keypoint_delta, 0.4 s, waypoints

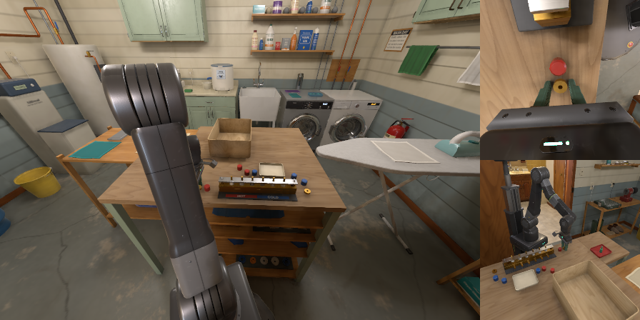R -193 540 535, 0 100 0, -5 0 -100, 35. Base. Camera 1415, 0 58 81, 100 0 0

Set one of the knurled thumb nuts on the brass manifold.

R500479500497500466501500535 B500500500
